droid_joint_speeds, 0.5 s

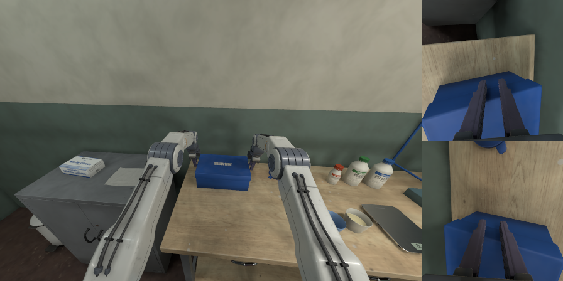R joints -1 64 49 0 47 -89, 957 -176 992, 34 0 -94, -94 0 -34, 23. L joints -1 64 48 -1 48 -89, 957 174 992, 34 0 -94, 94 0 34, 20. Torso joints 788. Camera 251 8 1556, 87 8 -49, 9 -100 0

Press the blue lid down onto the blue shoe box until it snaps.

[0.06, -0.39, 0.29, 0.03, 0.10, -0.08, 0.15, 0.06, -0.40, 0.29, 0.03, 0.10, -0.08, 0.16, 0.000]
